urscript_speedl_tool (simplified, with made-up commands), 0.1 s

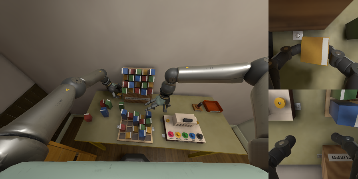R 188 596 336, 0 100 0, -100 0 1, 60, tips 0 -40 145, 23 102 129, 0 38 146, -23 102 129. L -148 698 538, 48 87 -9, -18 0 -98, 34, tips 0 27 144, 23 -93 138, 0 -25 146, -23 -91 139. Base. Camera 767, 0 75 66, 100 0 0

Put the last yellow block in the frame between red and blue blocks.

right: speedl(in_tool([0.000, 0.000, 0.000, 0.00, 0.00, 0.00]), a=5)
right: rq_move(132)
right: set_thumb([0.000, 0.000, 0.000])
right: set_index([0.000, 0.000, 0.000])
right: set_middle([0.000, 0.000, 0.000])
right: set_ring([0.000, 0.000, 0.000])
left: speedl(in_tool([0.001, -0.002, -0.008, 0.00, 0.00, 0.00]), a=5)
left: rq_move(215)
left: set_thumb([0.000, 0.000, 0.000])
left: set_index([0.000, 0.000, 0.000])
left: set_middle([0.000, 0.000, 0.000])
left: set_ring([0.000, 0.000, 0.000])
set_base([0.000, 0.000, 0.00])
